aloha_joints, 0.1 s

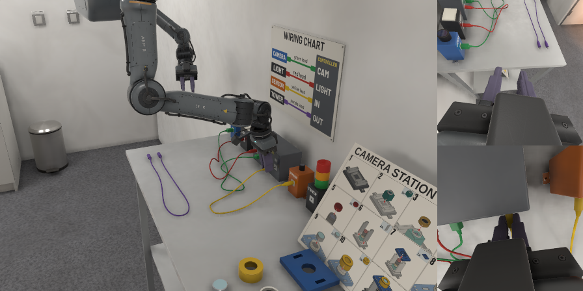R joints -11 9 9 90 -27 -66 23, 394 -334 54, 21 -2 -98, -7 -100 0, 11. L joints 52 58 -95 88 -44 37 7, 333 216 182, -26 -78 -57, -95 31 0, 30. Torso joints 693. Base. Camera -268 -1335 685, 39 82 -42, 90 -44 -1
[0.902, 1.011, -1.660, 1.531, -0.768, 0.651, 0.128, 0.32, -0.184, 0.152, 0.164, 1.566, -0.466, -1.150, 0.406, 0.12, 0.693, 0.000, 0.000, 0.000]

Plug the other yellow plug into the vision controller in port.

[0.904, 1.010, -1.660, 1.529, -0.769, 0.652, 0.127, 0.32, -0.180, 0.153, 0.162, 1.566, -0.465, -1.148, 0.406, 0.00, 0.693, 0.000, 0.000, 0.000]
